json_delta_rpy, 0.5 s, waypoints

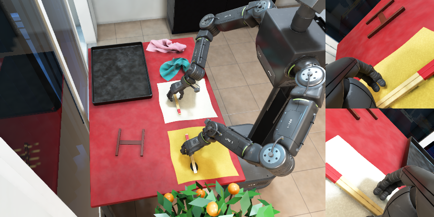R 479 -128 22, 0 0 -100, 100 0 0, 34, tips 13 16 105, 20 63 106, 5 63 106, -9 34 55, -18 33 50. L 474 194 23, 0 0 -100, -100 -4 0, 35, tips 12 -16 104, 19 -63 105, 5 -63 105, -8 -34 55, -18 -33 50. Base. Camera 705 749 1161, -10 -58 -81, -99 16 1

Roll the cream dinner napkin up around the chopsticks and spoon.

{"right": {"position": {"x": 0.0, "y": 0.0, "z": 20.0}, "rotation": {"roll": 0.3, "pitch": 0.1, "yaw": -0.7}, "grip": 0.45, "thumb": {"thumb_x": 0.0, "thumb_y": -1.0, "thumb_z": 0.0}, "index": {"index_x": 0.0, "index_y": 0.1, "index_z": 0.0}, "middle": {"middle_x": 0.0, "middle_y": 0.1, "middle_z": 0.0}, "ring": {"ring_x": -0.1, "ring_y": -0.3, "ring_z": 0.0}, "little": {"little_x": 0.3, "little_y": -0.1, "little_z": 0.0}}, "left": {"position": {"x": 4.1, "y": -5.7, "z": 30.0}, "grip": 0.46, "thumb": {"thumb_x": 0.0, "thumb_y": 1.0, "thumb_z": 0.0}, "index": {"index_x": 0.0, "index_y": -0.1, "index_z": 0.0}, "middle": {"middle_x": 0.0, "middle_y": -1.0, "middle_z": 0.0}, "ring": {"ring_x": 0.0, "ring_y": 0.0, "ring_z": -0.3}, "little": {"little_x": 0.2, "little_y": 0.0, "little_z": 0.0}}, "base": {"forward": -0.4, "left": -0.3, "turn_left": 0.0}}
